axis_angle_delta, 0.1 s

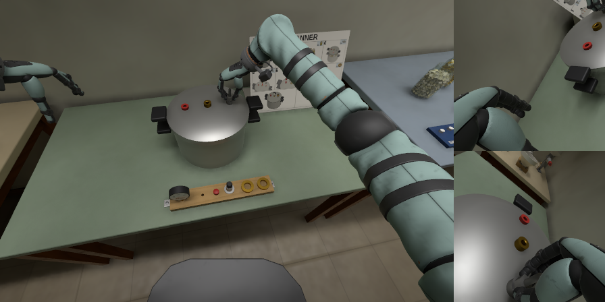R 626 -11 214, 0 0 -100, 24 97 0, 11, tips 12 28 104, 18 53 105, 3 51 105. L 478 361 311, 0 0 -100, -99 17 0, 79, tips 13 6 105, 18 -85 106, 3 -85 105. Base. Head 0 45. Camera 163 1 576, 57 0 -82, 0 -100 0

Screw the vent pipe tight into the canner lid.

right position: -0.1 0.0 0.1; rotation: 0.00 0.00 -1.00 23.5; gripper: 0.0; thumb: 0.2 1.5 -0.6; index: -0.1 -0.9 -0.3; middle: 0.0 -0.6 -0.2
left position: 0.0 0.0 0.0; gripper: 7.9; thumb: -0.1 0.1 0.0; index: 0.0 0.0 0.0; middle: 0.0 0.0 0.0
base: 0.0 0.0 0.0
